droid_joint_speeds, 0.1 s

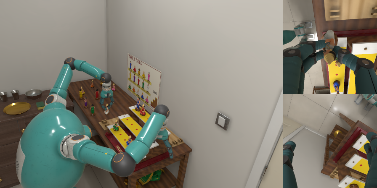R joints 104 101 -62 101 111 -109 -92, 402 -418 1139, 1 0 -100, -53 85 -1, 126, tips 0 -75 145, 12 75 146, -12 74 146. L joints 145 77 -111 119 -59 78 55, 393 197 1076, 2 0 -100, 99 -11 2, 10, tips 0 12 145, 12 -14 146, -12 -15 147. Torso joints 452. Base. Camera -167 -1099 1907, 49 75 -45, 85 -52 5

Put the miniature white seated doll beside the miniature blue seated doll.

[0.00, 0.00, 0.00, 0.00, 0.00, 0.00, 0.00, 0.00, 0.000, 0.000, 0.000, 0.000, 0.000, 0.000, 0.000, 0.000, 0.000, 0.20, -0.49, 0.23, 0.07, 0.30, -0.07, 0.89, 1.00, 0.000, 0.000, 0.000, 0.000, 0.000, 0.000, 0.000, 0.000, 0.000, 0.000, 0.000, 0.000, 0.00]
